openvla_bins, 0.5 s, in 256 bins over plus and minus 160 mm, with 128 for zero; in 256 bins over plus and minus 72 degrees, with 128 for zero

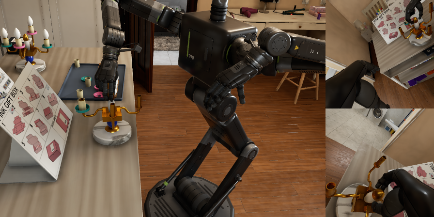R -202 -52 1218, -5 85 53, -14 52 -84, 32, tips 14 23 124, 24 71 125, 6 70 125, -10 41 64, -22 40 58. L 189 -20 946, -6 85 52, 97 -7 22, 96, tips 15 12 123, 21 -106 124, 4 -106 125, -13 -107 122, -28 -104 102. Base. Camera 1652, 5 -85 -52

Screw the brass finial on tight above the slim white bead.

128 129 128 132 71 92 86 128 128 128 128 128 128 128 128 128 128 127 129 128 127 129 128 128 128 128 128 128 255 128 128 128 128 128 128 128 128 128 128 128 128 128 128 128 128 128 128
